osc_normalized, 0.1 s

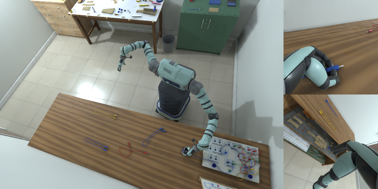R 244 -551 192, -1 -15 -99, 100 -1 -1, 81, tips 13 -10 103, 18 89 104, 3 90 105. L 636 393 -1, 10 -68 -73, -99 -14 0, 2, tips 15 -26 90, 16 -45 92, 6 -37 57. Base. Camera 871 316 1446, -32 -35 -88, -55 83 -13

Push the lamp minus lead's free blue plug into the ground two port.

[0.000, 0.000, 0.000, 0.000, 0.000, 0.000, -1.00, 0.000, 0.000, 0.000, 0.000, 0.000, 0.000, 0.000, 0.000, 0.000, -0.001, 0.001, 0.051, 0.000, 0.000, 0.000, 1.00, -0.004, 0.020, 0.010, -0.002, -0.017, 0.014, 0.000, 0.000, 0.000, 0.000, 0.000, 0.000]
